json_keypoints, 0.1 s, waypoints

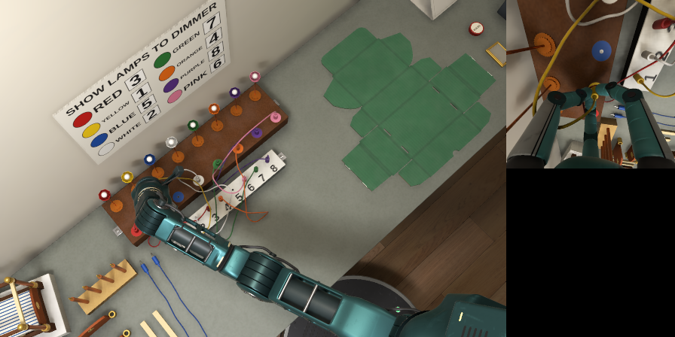R 717 -91 865, 10 0 -100, -65 76 -6, 4, tips 0 -6 151, 15 9 152, -6 3 151. Base. Camera 352 89 2211, 13 -27 -96, -91 -41 0
{"arm": {"points": [705.6, -91.4, 984.3, 724.8, -100.0, 865.6, 709.5, -82.0, 864.1], "thumb": [0.0, -5.5, 150.7], "index": [15.4, 8.9, 151.6], "middle": [-6.0, 3.4, 151.2]}, "base": [0.0, 0.0, 0.000]}

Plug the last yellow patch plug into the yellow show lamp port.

{"arm": {"points": [704.9, -109.3, 984.3, 728.7, -123.3, 866.0, 704.2, -94.4, 863.7], "thumb": [0.0, 14.7, 137.6], "index": [-11.7, -7.2, 132.5], "middle": [20.2, -11.6, 129.1]}, "base": [0.3, 0.0, 0.000]}
